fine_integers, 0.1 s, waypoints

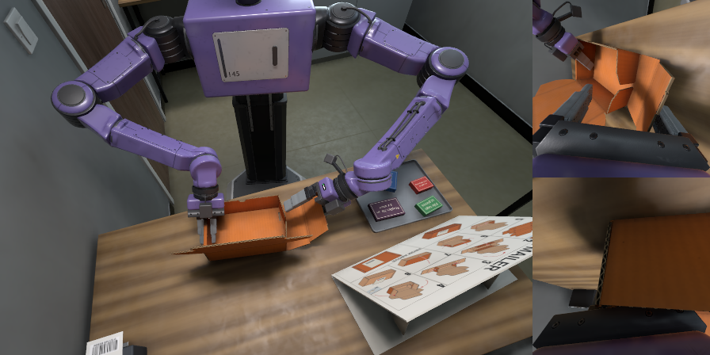R 534 -155 868, 63 -8 -77, -9 98 -18, 21. L 498 107 928, 6 -75 -66, -6 66 -75, 94. Base. Camera 839 37 1579, -57 -2 -82, 3 100 -5
53400,-15496,86820,-1937,24528,-1782,2086,49819,10746,92752,-1293,28302,-12811,9400,0,0,0

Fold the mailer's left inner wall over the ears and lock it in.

53444,-15504,86210,-1960,24368,-1935,1826,50230,6660,95891,-1313,28271,-12869,9400,-2,1,7
